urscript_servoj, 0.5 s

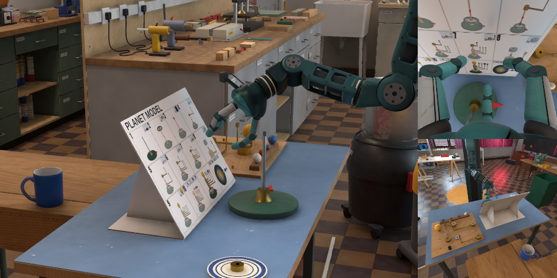R joints -14 6 98 49 -59 90, 536 203 176, 56 22 -80, -3 -96 -29, 74, tips 0 -51 153, 36 21 153, -37 21 153. Torso joints 811. Base. Camera -516 1591 647, 60 -76 -27, -78 -62 0
servoj([-0.2511, 0.1083, 1.7065, 0.8580, -1.0350, 1.5705])
rq_move(128)
set_thumb([0.000, -0.051, 0.153])
set_index([0.036, 0.021, 0.153])
set_middle([-0.037, 0.021, 0.153])
set_torso([0.811])
set_base([0.000, 0.000, 0.0000])

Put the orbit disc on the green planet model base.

servoj([-0.4507, 0.1953, 1.5779, 0.9193, -1.0999, 1.3448])
rq_move(182)
set_thumb([0.000, -0.029, 0.153])
set_index([0.025, 0.014, 0.153])
set_middle([-0.025, 0.014, 0.153])
